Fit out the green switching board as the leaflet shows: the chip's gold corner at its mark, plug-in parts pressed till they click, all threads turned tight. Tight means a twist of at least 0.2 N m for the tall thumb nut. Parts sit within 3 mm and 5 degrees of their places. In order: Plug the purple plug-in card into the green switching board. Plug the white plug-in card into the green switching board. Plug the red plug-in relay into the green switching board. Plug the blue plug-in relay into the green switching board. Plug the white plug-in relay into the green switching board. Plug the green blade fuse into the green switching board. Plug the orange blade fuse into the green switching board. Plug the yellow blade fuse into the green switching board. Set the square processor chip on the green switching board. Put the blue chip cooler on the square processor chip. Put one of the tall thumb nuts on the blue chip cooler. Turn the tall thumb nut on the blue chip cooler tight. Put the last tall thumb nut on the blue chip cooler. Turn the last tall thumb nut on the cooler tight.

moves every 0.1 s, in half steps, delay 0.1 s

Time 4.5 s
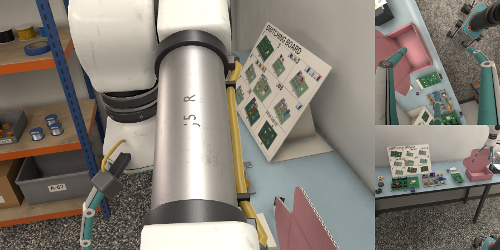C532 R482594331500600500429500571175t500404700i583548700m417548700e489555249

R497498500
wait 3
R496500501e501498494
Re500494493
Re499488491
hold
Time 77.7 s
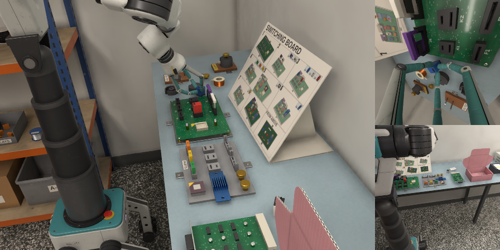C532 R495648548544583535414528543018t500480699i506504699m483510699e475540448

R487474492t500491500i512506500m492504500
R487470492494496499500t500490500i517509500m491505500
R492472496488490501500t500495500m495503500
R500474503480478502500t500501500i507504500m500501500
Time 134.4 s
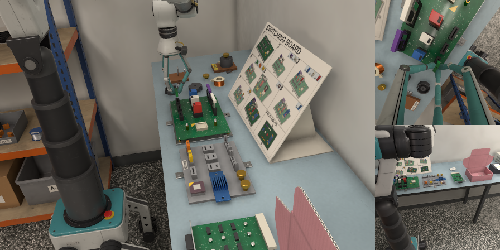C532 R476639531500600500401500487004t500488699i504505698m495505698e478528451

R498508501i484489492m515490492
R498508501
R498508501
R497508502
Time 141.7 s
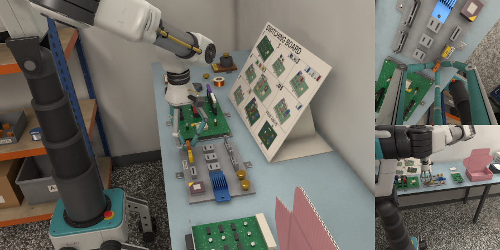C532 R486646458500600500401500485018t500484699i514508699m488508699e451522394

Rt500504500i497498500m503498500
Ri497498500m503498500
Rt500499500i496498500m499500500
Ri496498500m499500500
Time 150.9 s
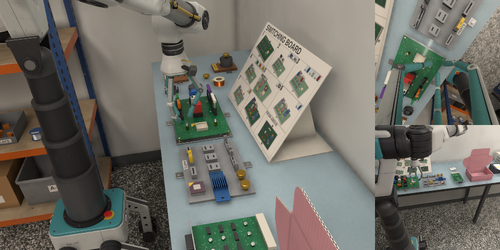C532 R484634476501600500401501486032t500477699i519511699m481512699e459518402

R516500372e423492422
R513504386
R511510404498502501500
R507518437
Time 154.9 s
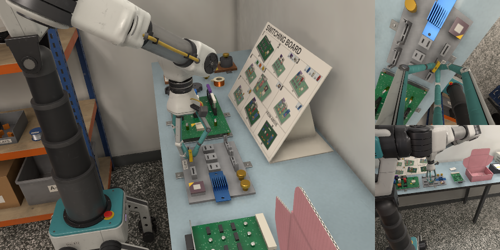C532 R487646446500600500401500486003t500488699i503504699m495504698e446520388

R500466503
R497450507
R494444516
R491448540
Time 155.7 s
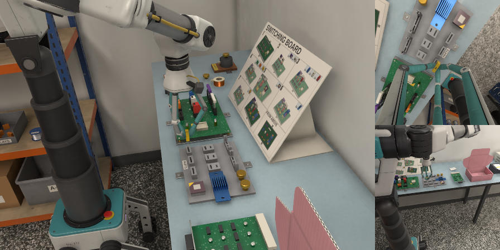C532 R486635457500600500401500486003t500488699i503504699m495504698e448516390

R477494635
R477496635
R477498635e565512594
R479498634e560512597
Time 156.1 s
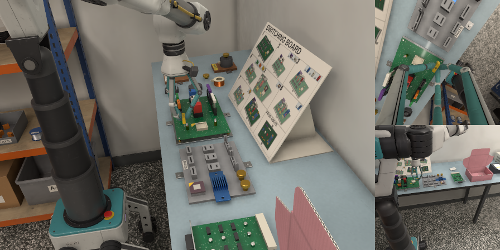C532 R483634479500600499401500486003t500488699i503504699m495504698e460517404

R479500631e554514599
R481504616e544516591
R484508596e533516575
R489518564502502499500
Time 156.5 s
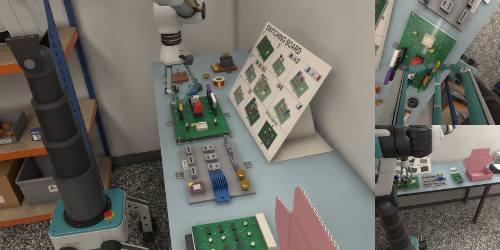C532 R480634500500600499401500486003t500488699i503504699m495504698e470519421

R491524536t500515495i481487490
R496522515
R496518505
hold
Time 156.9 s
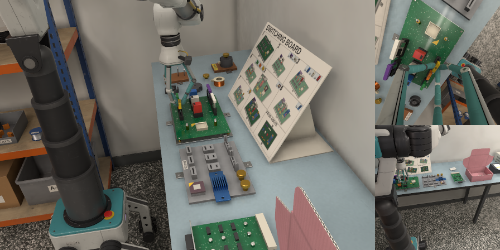C532 R479638506500600500401500487003t500487699i503504699m495504698e473522428

hold
hold
hold
R498500501500494500500
R497502500500492497500
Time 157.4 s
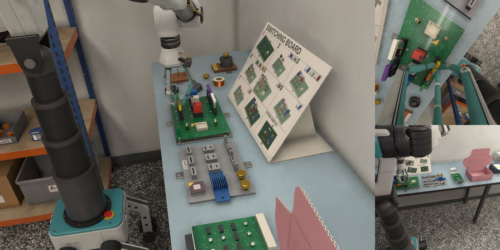C532 R479639506500600500401500487003t500487699i503504699m495504698e473523429

R497506500500490497500
R497508500
R497508502
R498508501
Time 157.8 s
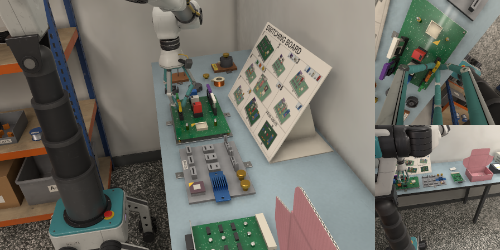C532 R479640506501600501402501482003t500487699i503504699m495504698e473523429

R498508501
R498508501
hold
hold
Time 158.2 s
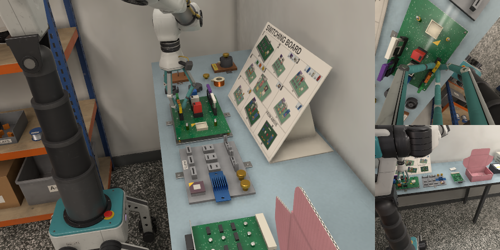C532 R479642506501600501402502482003t500488699i503504699m495504698e473524429

hold
R497508502t500526490i468479480m529482484
R498512501t500539480i454471465m545473468
R498518501t500542478i452469462m547472465
R498520501
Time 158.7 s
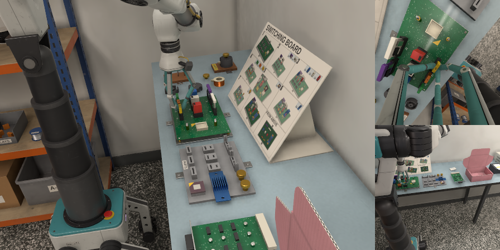C532 R479642506502600501402502482002t500489698i502505698m495504697e473525429

R500524500t500539480
R500524500
R499528498
R499530498t500540480
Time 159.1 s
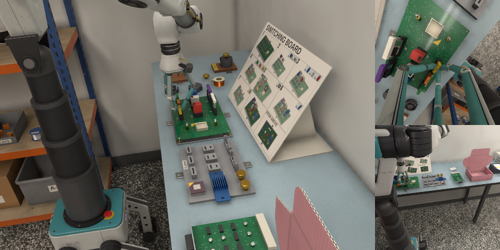C532 R479644506502600501402502482002t500490697i502506698m496505697e473526430

hold
R497522500
hold
hold
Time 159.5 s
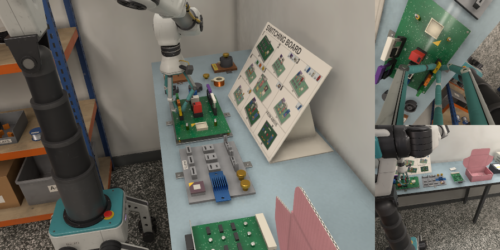C532 R480645506502600501402502482002t500491696i502506698m496506697e473527430

R497512500t500533484i459471470m540474474
R496502501t500527489i466475478m533478481
R496498501t500523491i470478481m528481484
R496494501t500521492i474480484m525483487
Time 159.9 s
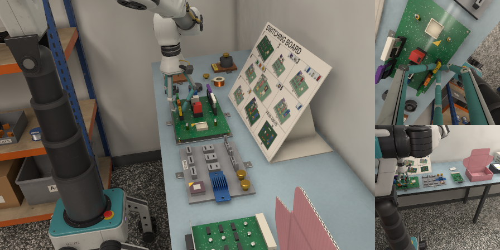C532 R479645506502600501402502482002t500490697i502506698m496505697e473527430

Rt500519493i476482486m523485488
Rt500518494i478483488m521486490
R497496502t500517494i479484488m520487490
Rt500517494i480484489m519487491
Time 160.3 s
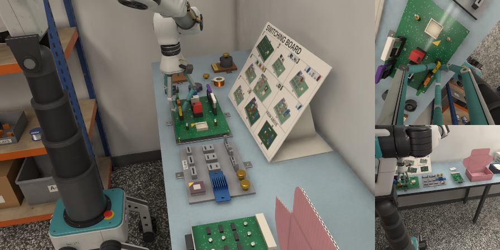C532 R479644506501600500402501482003t500489698i502505699m495505698e473526429

Rt500516494i481485489m518488491
hold
Rt500516495i482485490m517488492
Ri482486490
R497496502t500515495
Rm517489492
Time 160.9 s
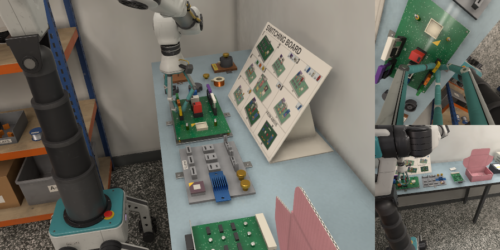C532 R479644506501600500402501482003t500488698i502505699m495504698e473526429

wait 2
R497498502t500508498i491493496m509494497
Rt500501500i500500501m500500501
R497500502t500499500i501500500m499500500
R497498502t500499499i501500499m499500499
R497484502t500498499i501500499m499501499
R498468501t500501500i499499500m501499500e500476490
R499454496500498500500t500496500i505502500m495503500
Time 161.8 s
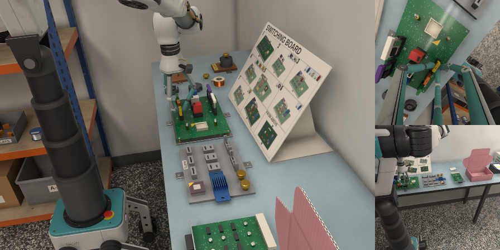C532 R479644506501600500402501482009t500485698i505506699m493506698e473526429

R500452483500494500500t500489501i516507500m488506501
R505460455500486500500t500483501i521509500m483509501
R509470425500476500500t500485501i518508500m484508501
R514482395498462501500t500492500
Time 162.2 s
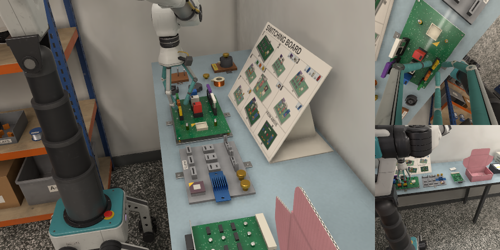C532 R479637503502600501402502479035t500473699i519512699m481512699e472521425

R517490374498448501500t500499500e445476392
R519496363498436501500t500501500e436476391
R518498358499426498500e428480394
R518498358499418498500e424480397
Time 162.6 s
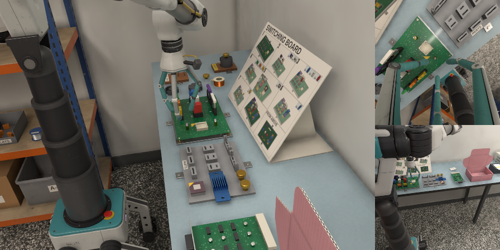C532 R483635481501600501413501450054t500467699i529517699m472516699e461516405

R519498360497416500500e420488402
R518498361498414501500e409508405
R519498360498414501500
R518498358498414501500
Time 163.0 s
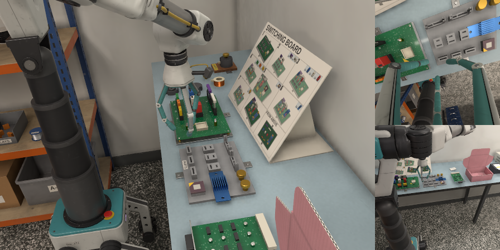C532 R486635460501600501441501419054t500467699i529517699m472516699e451515393

R518500358497416500500
R517504359497424500500
R519510363499432498500
R516522379500446500500
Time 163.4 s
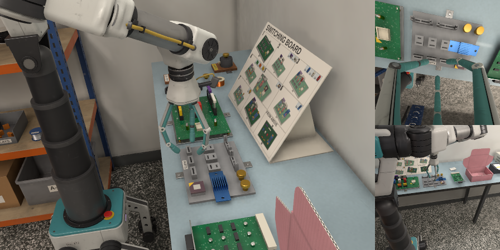C532 R489635437500600500484500401054t500467699i529517699m472516699e437516381

R513534403500458500500
R508542441500472500500
R503542469497484500500
R500532490
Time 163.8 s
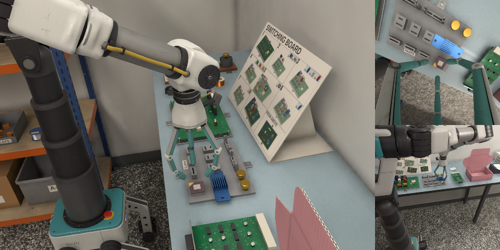C532 R492641419500600501510501401054t500467699i529517699m472516699e430518377

R499522498
R497512502
hold
R497500502
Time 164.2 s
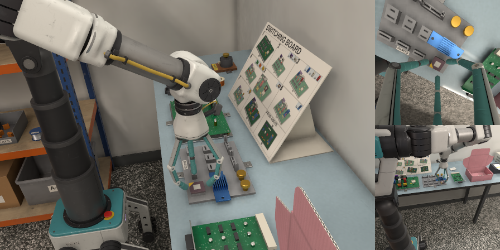C532 R492645417500600500513500401054t500467699i529517699m472516699e432520378

hold
hold
R497502502
R497508502
R497514502
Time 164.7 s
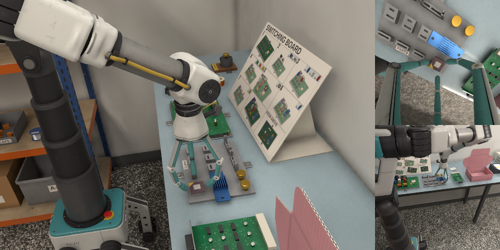C532 R492647417500600500513500401054t500467699i529517699m472516699e432520378

R498518501
R498518501
R498516501t500503500i498499500m502499500
R497512502t500505500i496498500m504498500
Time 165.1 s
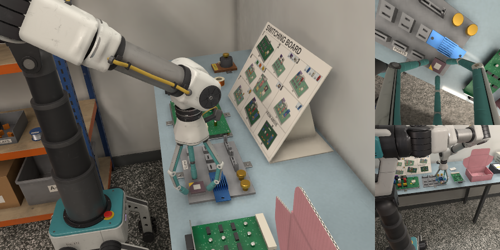C532 R492650417500600500513500401053t500467699i529517699m472516699e433521379

Rt500505500i496498500m504498500
Rt500505500i496498500m504498500
Rt500505500i496498500m504498500
Rt500505500i501500500m499500500
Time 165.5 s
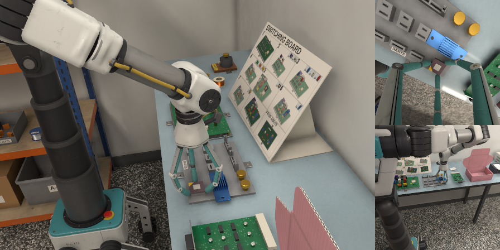C532 R492651417500600500513500401042t500474699i525514699m476514699e434522379

Rt500501500i499499500m501499500
Rt500504498i493496498m507496498
R498498501t500508498i487493497m512493497
Rt500509498i487493497m512493497
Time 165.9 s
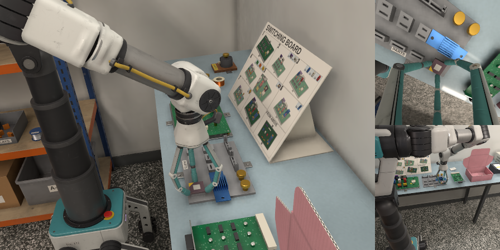C532 R492651417500600500513500401039t500476699i524514699m477513699e434522379

Rt500508498i488494497
Rm512495497
hold
R498488501
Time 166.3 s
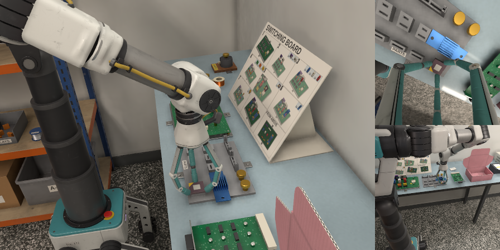C532 R492651417500600500513500401037t500477699i523513699m477512699e434522379

R498474501
R500456510
R498444526
R501444553
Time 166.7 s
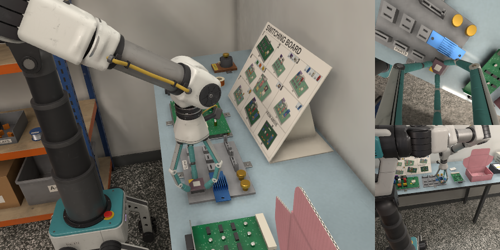C532 R492647418500600500513500401037t500478699i524513699m477513699e433521379

R503454588
R505468616
R508480634
R509488642
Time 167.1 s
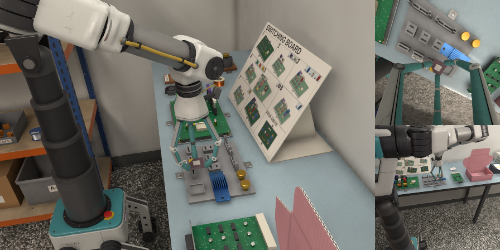C532 R493640432500600500513500401037t500478699i524513699m477513699e436519381

R507494646
R505498647e583506577
R506498645
R507498644502500499500
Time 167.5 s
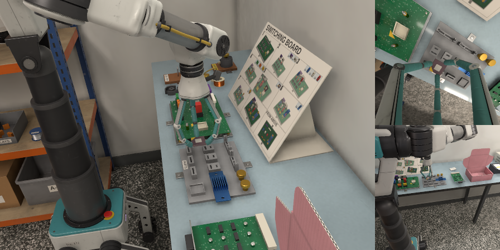C532 R495640455500600500513500401037t500478699i524513699m477513699e450520392

R507498644
R504500636
R504506621
R504512593
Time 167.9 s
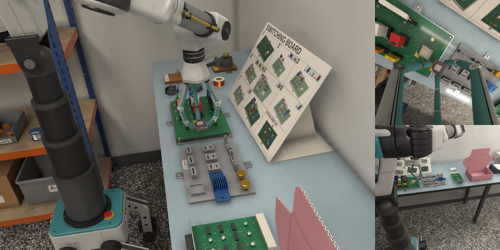C532 R496640478500600500513500401037t500478699i524513699m477513699e462522407

R501520560
R500524532
R499522513e506512515
R499516506
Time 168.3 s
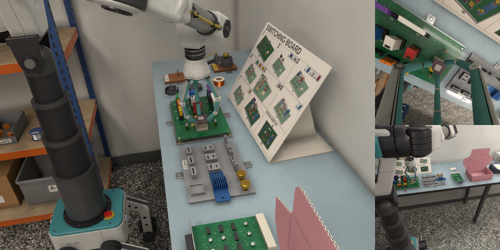C532 R497643488500600500513500401037t500478699i524513699m477513699e468526417

R497508502
hold
hold
hold
R498500504t500506499i487495497
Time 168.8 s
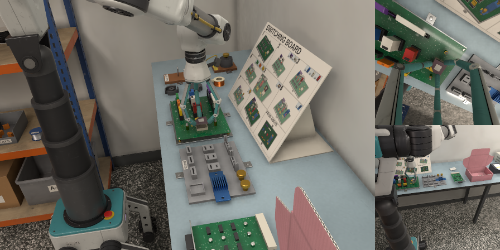C532 R497645488500600500513500401037t500478699i524513699m477513699e468526418

R498502504
R498506504497500500500
R498506504
R497508502
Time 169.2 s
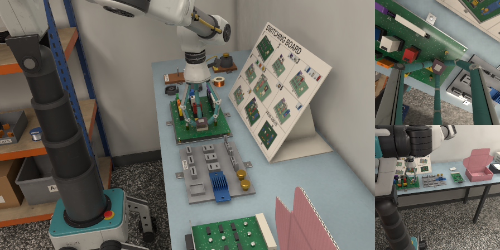C532 R497646489500600500513500401037t500478699i523513699m477512699e468527418

R498506501
R498508501
R498506501
hold
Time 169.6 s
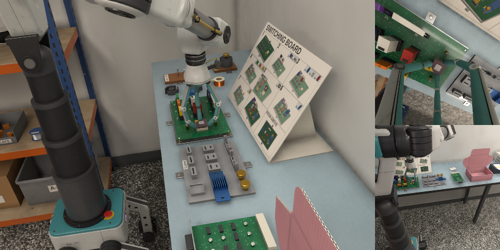C532 R497648489500600499513499401037t500478699i523513699m477512699e469528419

hold
hold
Rt500504499i491495498m510496498
R497498502t500501499i497498499m503499499
Rt500499500i501500500m499500500
